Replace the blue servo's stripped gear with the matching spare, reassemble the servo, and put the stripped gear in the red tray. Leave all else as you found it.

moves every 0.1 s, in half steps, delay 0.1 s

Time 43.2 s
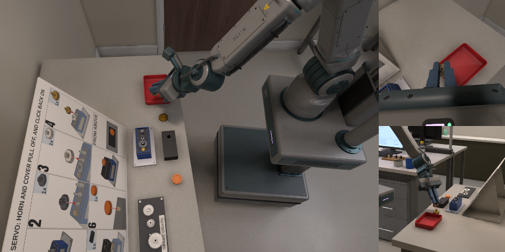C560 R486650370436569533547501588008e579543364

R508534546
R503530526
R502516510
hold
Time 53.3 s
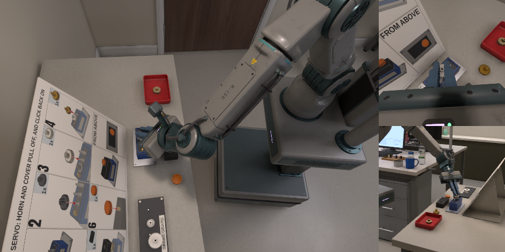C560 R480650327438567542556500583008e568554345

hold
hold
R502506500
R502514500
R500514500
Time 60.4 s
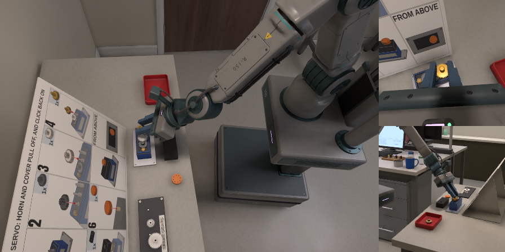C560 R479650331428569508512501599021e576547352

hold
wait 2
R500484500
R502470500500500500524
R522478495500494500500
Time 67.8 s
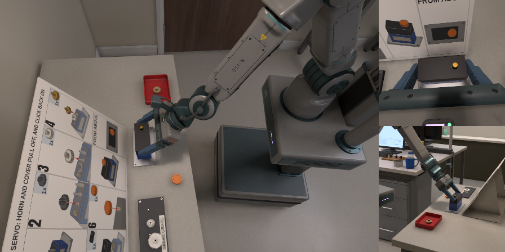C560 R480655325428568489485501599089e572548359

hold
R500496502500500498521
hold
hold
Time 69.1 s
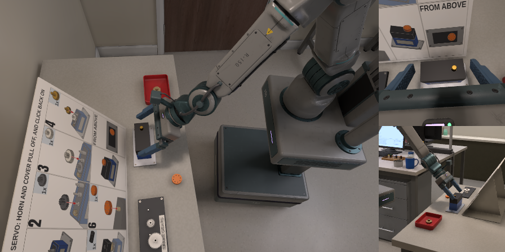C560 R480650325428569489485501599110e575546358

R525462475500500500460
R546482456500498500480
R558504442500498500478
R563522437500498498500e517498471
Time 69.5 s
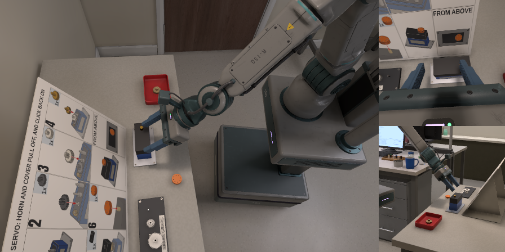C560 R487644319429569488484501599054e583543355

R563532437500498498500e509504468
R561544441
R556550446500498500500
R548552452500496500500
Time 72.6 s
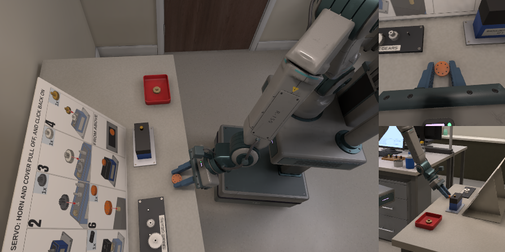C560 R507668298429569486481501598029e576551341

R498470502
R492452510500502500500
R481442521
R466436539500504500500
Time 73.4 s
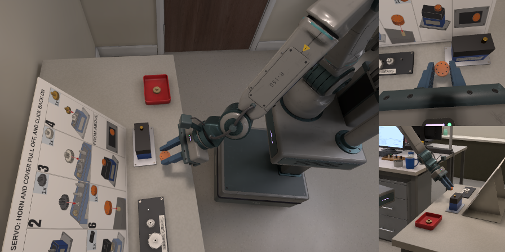C560 R496649311429569489485501599029e585543350

R437466573500506500500
R439478571500506500500
R443490566500506500500
R460506548
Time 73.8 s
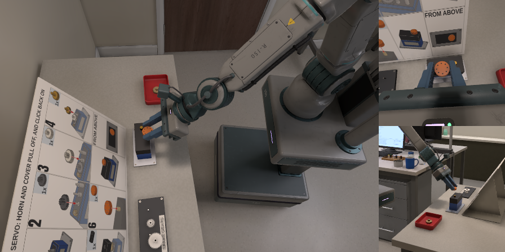C560 R483643326429570491489501599029e585542355

R477518527500502500500
R492514512
hold
R502500500
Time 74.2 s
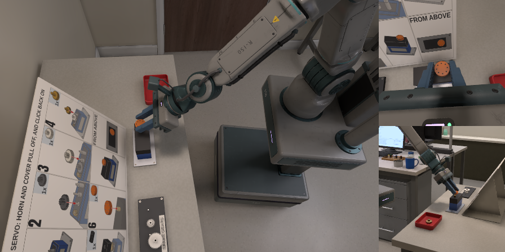C560 R479645331429570492490501600029e580544357

hold
R500502500
R500504500
R502506500
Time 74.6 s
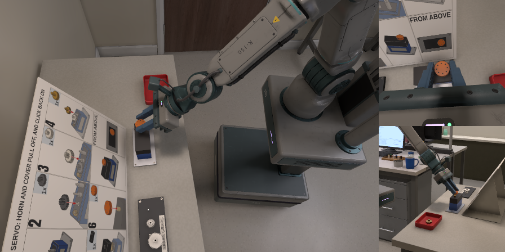C560 R479645331429570492490501600029e580544358

R502510500
R500510500
R500514500
R500514500
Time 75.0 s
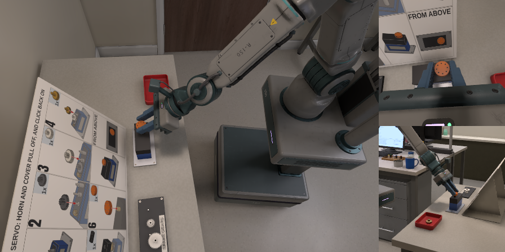C560 R479647331429570492490501600029e579544358

R500510500
R500504500
R500502500
hold
hold
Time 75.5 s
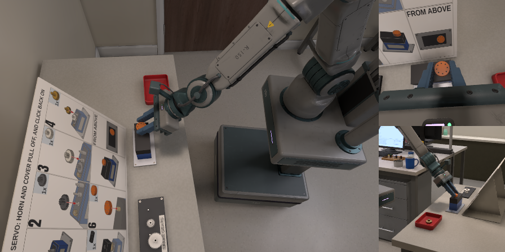C560 R479649331428569492490501600029e577545359

R500506500
R500510500
R500514500
R500518500
hold
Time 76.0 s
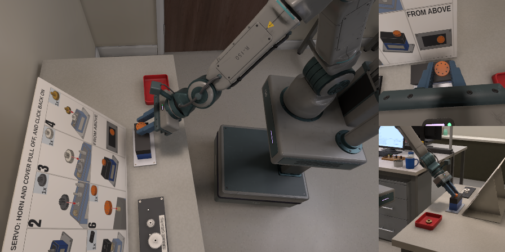C560 R479649331428569492490501600029e576545359

hold
hold
R500508500
R500500500
R500496500
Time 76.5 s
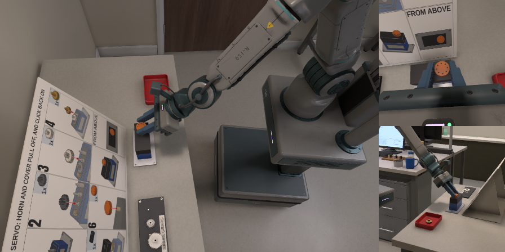C560 R479649331428569492490501600029e576545360

R500494500
hold
hold
R500500500
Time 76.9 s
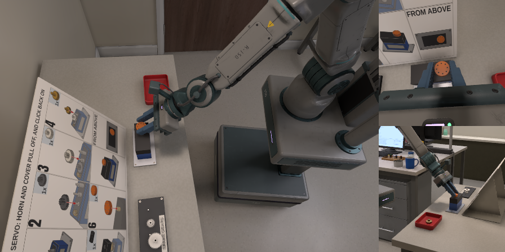C560 R479649331429570492490501600029e577545359

R500502500500500500519
hold
hold
hold
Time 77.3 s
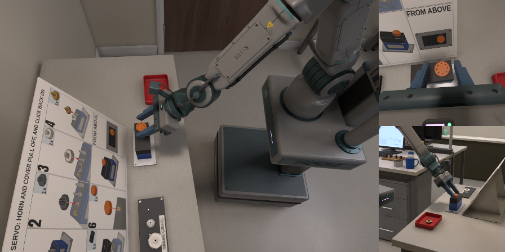C560 R479649331429570492490501600048e577545359

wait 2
R500486500
R504470502500500500521
R520456503
R538448506500500500540
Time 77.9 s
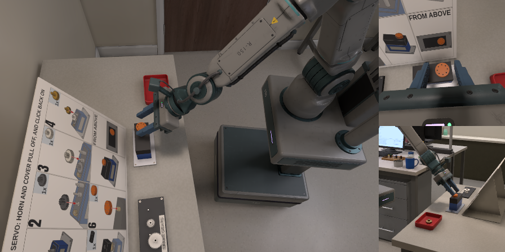C560 R480645331429570492490501600063e579544358

R556438508500500500520
R566432511500500500522
R570436511
R566448513
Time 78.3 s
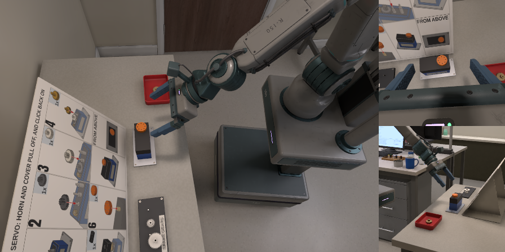C560 R491632333428569492490501600110e595537360

R552472510
R536492506
R518502501
hold
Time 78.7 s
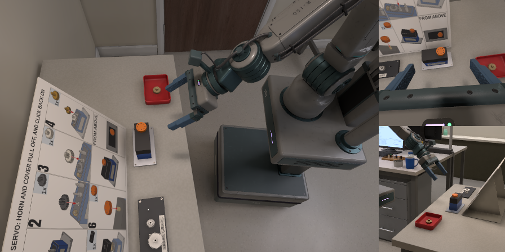C560 R501627334429570492490501599110e607534367

hold
hold
hold
hold
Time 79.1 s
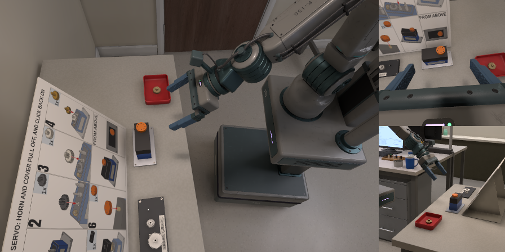C560 R501627334429570492490501600110e607533367

hold
hold
hold
hold
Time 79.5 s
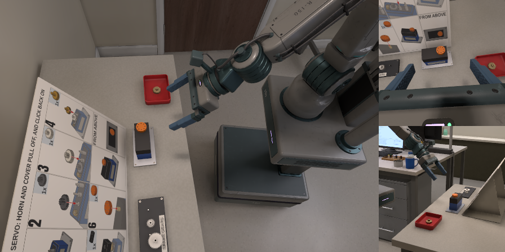C560 R501627334429570492490501600110e607533367

hold
hold
hold
hold
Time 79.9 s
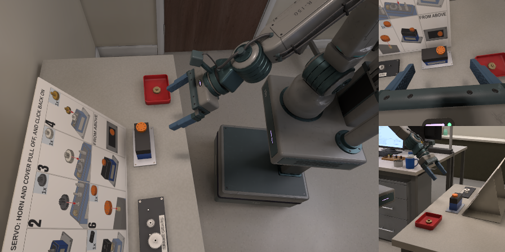C560 R501627334429570492490501600110e607533367

done
